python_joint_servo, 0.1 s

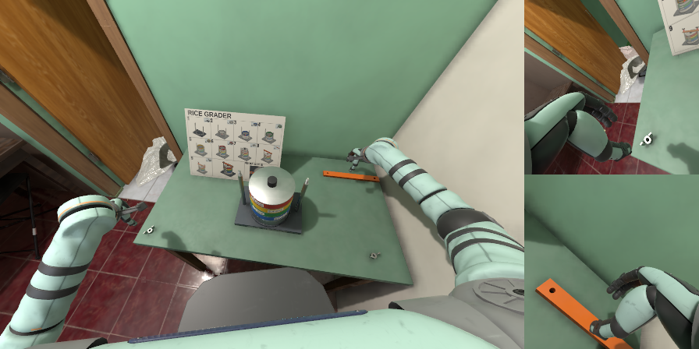R joints 31 51 -26 69 59 -59 46, 562 -447 89, -1 5 -100, 96 -27 -2, 46, tips 13 10 104, 18 69 105, 3 69 105. L joints -3 38 0 133 53 -123 97, 354 369 167, 0 0 -100, -79 -61 0, 36, tips 13 -15 105, 17 -63 105, 4 -64 105. Torso joints 329. Base. Head -5 49. Camera 93 -8 672, 61 -6 -79, -9 -100 0
right.servo_j([0.538, 0.893, -0.448, 1.204, 1.025, -1.031, 0.796])
right.gripper.move(0.046)
right.move_thumb(0.013, 0.010, 0.104)
right.move_index(0.018, 0.069, 0.105)
right.move_middle(0.003, 0.069, 0.105)
left.servo_j([-0.051, 0.657, -0.002, 2.327, 0.918, -2.139, 1.685])
left.gripper.move(0.036)
left.move_thumb(0.013, -0.015, 0.105)
left.move_index(0.017, -0.063, 0.105)
left.move_middle(0.004, -0.064, 0.105)
torso.move(0.329)
base.move(0.000, 0.000, 0.000)
head.move(-0.095, 0.864)

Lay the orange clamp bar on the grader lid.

right.servo_j([0.530, 0.883, -0.460, 1.089, 1.025, -0.894, 0.635])
right.move_thumb(0.013, 0.010, 0.105)
right.move_middle(0.003, 0.070, 0.106)
left.move_thumb(0.013, -0.015, 0.104)
base.move(0.000, 0.000, 0.001)
